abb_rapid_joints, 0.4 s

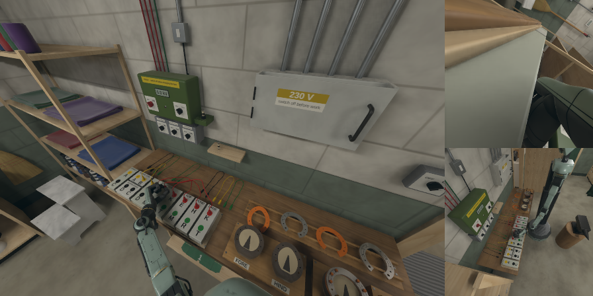R joints 22 17 72 -85 -35 1, 645 -419 94, -7 -99 -10, 100 -7 1, 0, tips 23 42 129, 25 66 132, 9 53 77, -14 51 69. Torso joints 646. Base. Head -62 38. Camera 71 -76 839, 37 -70 -62, -88 -47 0
MoveAbsJ [21.9,16.8,71.5,-85.2,-35.2,1.0], vmax, fine, tool0;
g_MoveTo 0.0;
Set_thumb [22.5,41.8,129.1];
Set_index [24.5,66.5,131.7];
Set_middle [8.5,53.4,77.3];
Set_ring [-13.8,51.4,68.9];
Set_torso [645.7];
Set_base [0.0,0.0,0.0];
Set_head [-62.0,38.0];

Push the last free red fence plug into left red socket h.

MoveAbsJ [21.9,17.3,68.7,-88.4,-34.9,5.0], vmax, fine, tool0;
Set_thumb [26.6,68.3,112.5];
Set_index [30.8,41.0,111.2];
Set_middle [8.5,54.4,76.2];
Set_ring [-13.8,51.3,68.1];
Set_base [0.1,0.0,0.0];
